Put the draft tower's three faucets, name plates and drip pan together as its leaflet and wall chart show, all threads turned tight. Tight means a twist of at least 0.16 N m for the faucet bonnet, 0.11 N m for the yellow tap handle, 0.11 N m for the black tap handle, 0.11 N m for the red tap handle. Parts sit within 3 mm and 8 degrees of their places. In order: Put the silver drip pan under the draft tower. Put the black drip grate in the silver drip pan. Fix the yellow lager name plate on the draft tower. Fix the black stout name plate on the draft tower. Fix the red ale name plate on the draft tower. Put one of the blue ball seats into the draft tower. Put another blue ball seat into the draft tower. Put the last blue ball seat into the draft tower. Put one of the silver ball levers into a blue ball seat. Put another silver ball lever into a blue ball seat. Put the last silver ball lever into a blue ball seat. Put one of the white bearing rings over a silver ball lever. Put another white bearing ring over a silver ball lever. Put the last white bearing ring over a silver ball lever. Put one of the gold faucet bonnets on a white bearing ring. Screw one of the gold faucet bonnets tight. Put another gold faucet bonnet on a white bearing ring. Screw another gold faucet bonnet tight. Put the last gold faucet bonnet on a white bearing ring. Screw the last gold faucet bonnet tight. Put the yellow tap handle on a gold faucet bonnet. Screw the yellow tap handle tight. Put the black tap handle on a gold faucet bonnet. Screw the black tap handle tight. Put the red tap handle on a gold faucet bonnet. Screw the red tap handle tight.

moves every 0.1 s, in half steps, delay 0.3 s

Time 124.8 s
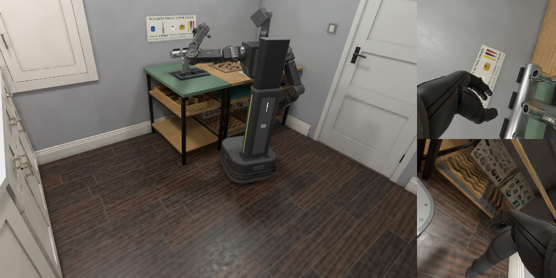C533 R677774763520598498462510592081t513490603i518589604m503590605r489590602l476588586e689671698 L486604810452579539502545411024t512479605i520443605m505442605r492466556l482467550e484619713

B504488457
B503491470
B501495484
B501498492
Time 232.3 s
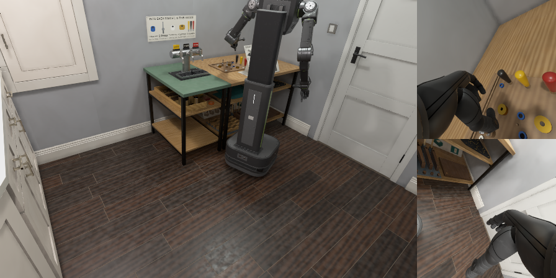C533 R715700722511598484545510589081t513490603i518589604m503590605r489590602l476588586e674596670 L582646893500600502502502400019t513482591i514439591m505463563r492467555l482468550e560599797

R500558498e502556502 L500556498e502554500
R500544498e497548493 L502542498e498552502
L500524498e496534501
R500510498
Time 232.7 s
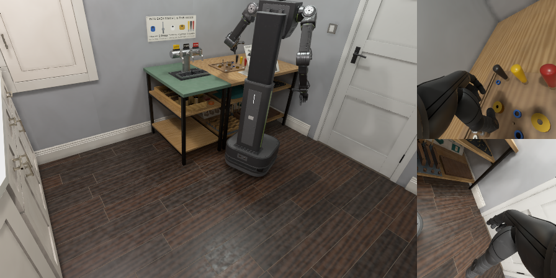C533 R715710722511598484545510589081t513490603i518589604m503590605r489590602l476588586e674607671 L582656893500600502502502400019t513482591i514439591m505463563r492467555l482468550e560609797

hold
hold
hold
hold
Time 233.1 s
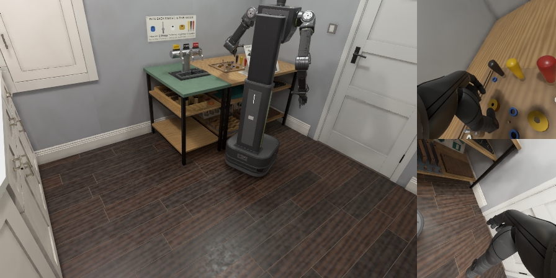C533 R715714722511598484545510589081t513490603i518589604m503590605r489590602l476588586e674611670 L582660893500600502502502400019t513482591i514439591m505463563r492467555l482468550e559613797

L502518500
L504538501
L506558501
L506568501
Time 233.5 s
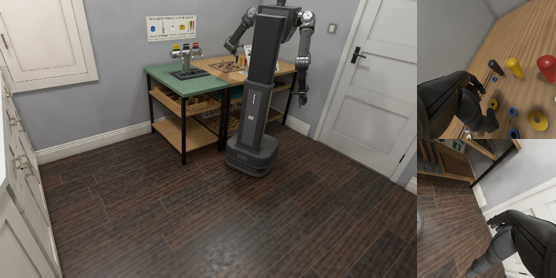C533 R715715722511598484545510589081t513490603i518589604m503590605r489590602l476588586e674611670 L582660893500600502502502400019t513482591i514439591m505463563r492467555l482468550e559613797

L506568501
L504562501
L504550501502502500500
L502540498
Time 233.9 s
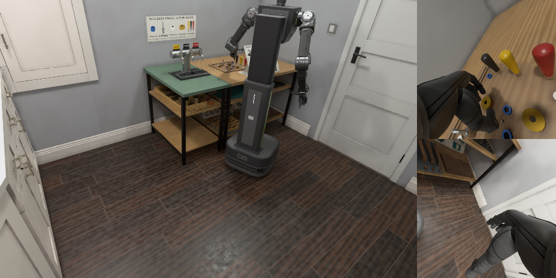C533 R715715722511598484545510589081t513490603i518589604m503590605r489590602l476588586e674611670 L582670894500600502502502400019t513482591i514439591m505463563r492467555l482468550e562614798

L502526498
hold
hold
hold
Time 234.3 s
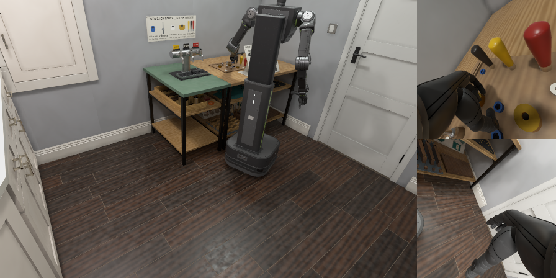C533 R715715722511598484545510589081t513490603i518589604m503590605r489590602l476588586e674611670 L583679894500600503501503400019t513482591i514439591m505463563r492467555l482468550e566616799

hold
L500510498
L500524498500498500500
L500534500
L500536500
